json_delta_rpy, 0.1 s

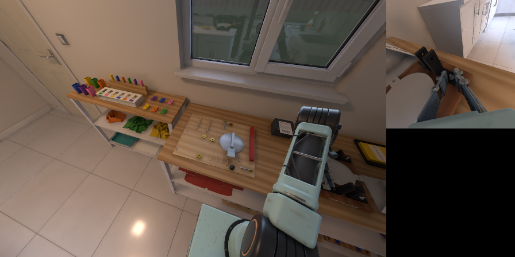R 427 -404 60, -59 -55 -59, -68 73 0, 21. Base. Camera -6 161 730, 62 22 -75, 33 -94 0

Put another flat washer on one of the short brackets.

{"arm": {"position": {"x": 0.4, "y": 3.6, "z": 9.1}, "rotation": {"roll": 0.0, "pitch": 0.0, "yaw": 0.8}}}
